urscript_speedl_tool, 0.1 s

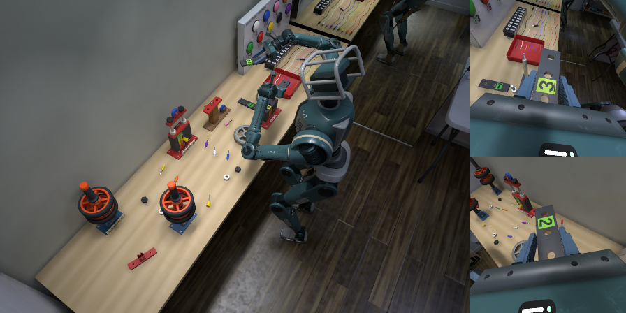R 104 1142 1490, -81 55 -20, -24 -1 97, 44. L 234 1218 1339, 45 54 71, 84 1 -54, 44. Base. Camera 1521, -1 81 59, 100 1 0

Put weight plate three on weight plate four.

speedl(in_tool([0.000, 0.000, 0.000, 0.00, 0.00, 0.00]), a=5) # right
rq_move(176) # right
speedl(in_tool([0.001, -0.024, 0.008, 0.00, 0.00, 0.00]), a=5) # left
rq_move(176) # left
set_base([0.000, 0.000, 0.00])
